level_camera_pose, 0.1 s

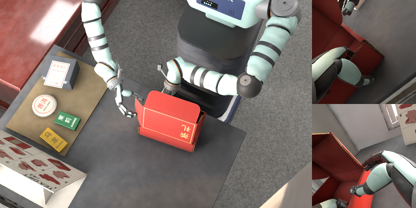R -72 1512 683, 91 23 -35, -36 0 -93, 53, tips 13 7 105, 18 73 105, 3 72 105. L 28 1605 729, 1 100 4, 45 -4 89, 21, tips 13 -22 105, 18 -55 104, 4 -56 105. Base. Camera 2420, 0 91 42, 100 0 0
R482878421591523465464500407053t500500500i500500500m500500500 L507901432501600504545496589021t500500500i500500500m500500500 B500500500

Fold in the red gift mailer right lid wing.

R488875423589520460459500409050i499493500 L507902432502600505545495589025i501493501m500498501
